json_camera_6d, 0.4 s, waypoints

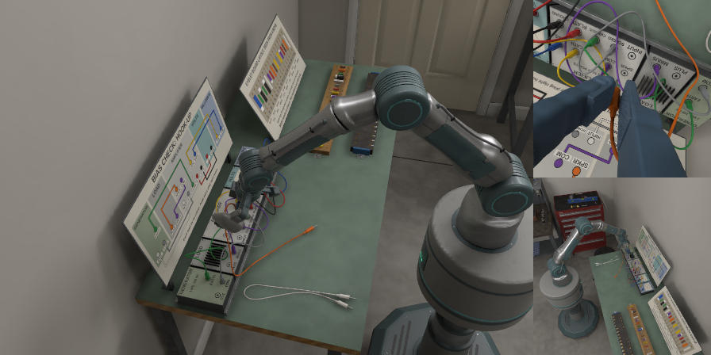R -73 97 1462, -19 48 86, -21 83 -51, 10. Base. Camera 1328, -5 -68 -73
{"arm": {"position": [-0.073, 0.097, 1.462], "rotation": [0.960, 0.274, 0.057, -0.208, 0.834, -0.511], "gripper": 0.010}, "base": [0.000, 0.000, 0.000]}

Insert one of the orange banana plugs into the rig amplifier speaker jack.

{"arm": {"position": [-0.149, 0.097, 1.497], "rotation": [0.844, 0.535, -0.018, -0.434, 0.665, -0.608], "gripper": 0.000}, "base": [0.000, 0.000, 0.000]}
